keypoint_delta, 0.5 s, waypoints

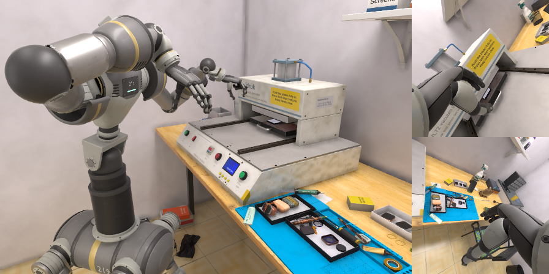R -43 169 710, 1 100 0, 94 0 -35, 81, tips 13 -10 103, 18 89 104, 3 90 105, -11 90 102, -24 88 86. L 150 254 1280, 30 95 5, -95 30 5, 36, tips 13 -14 105, 20 -61 106, 5 -64 105, -8 -33 56, -18 -32 50. Camera 1333, -1 34 94, 100 2 0

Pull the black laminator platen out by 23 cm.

R443494390499500499499500499 L533592506569478520527470540t500491500i500506500m500507500r500499499l500500499
